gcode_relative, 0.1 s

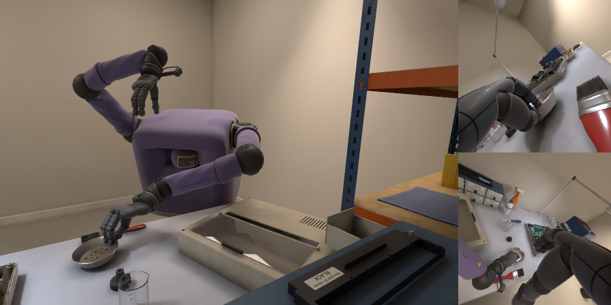R 477 8 368, 0 0 -100, 100 0 0, 83, tips 17 -11 104, 26 92 107, 7 92 107. L 649 -12 34, 54 -15 -83, -81 20 -56, 0, tips 17 -35 104, 26 -47 106, 7 -47 106. Camera 1187 416 390, -96 -21 -18, -21 98 2

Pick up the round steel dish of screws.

T2 G91 G1 X-0.8 Y-0.1 Z11.8 A-0.6 B-2.4 C0.0 S0.0
